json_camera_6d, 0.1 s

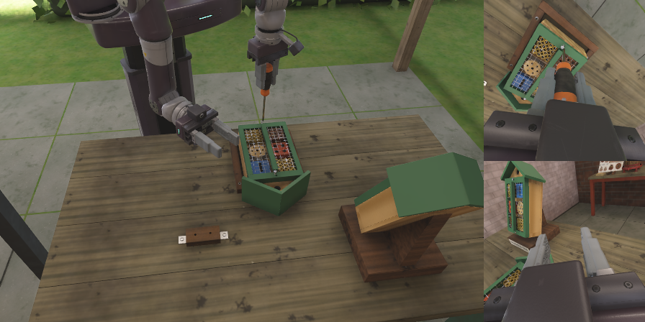R -37 -38 799, 72 53 -45, -69 51 -51, 46. L 65 -217 949, -1 69 72, 83 -40 39, 27. Base. Camera 763, 0 -70 -71
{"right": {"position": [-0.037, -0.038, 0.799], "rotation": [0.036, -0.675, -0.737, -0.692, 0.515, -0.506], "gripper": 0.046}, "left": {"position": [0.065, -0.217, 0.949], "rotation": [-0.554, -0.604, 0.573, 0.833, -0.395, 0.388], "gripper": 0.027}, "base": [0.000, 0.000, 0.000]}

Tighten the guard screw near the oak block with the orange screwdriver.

{"right": {"position": [-0.037, -0.038, 0.799], "rotation": [0.035, -0.676, -0.736, -0.693, 0.515, -0.506], "gripper": 0.046}, "left": {"position": [0.064, -0.227, 0.940], "rotation": [-0.561, -0.595, 0.575, 0.828, -0.401, 0.393], "gripper": 0.017}, "base": [0.000, 0.000, 0.000]}
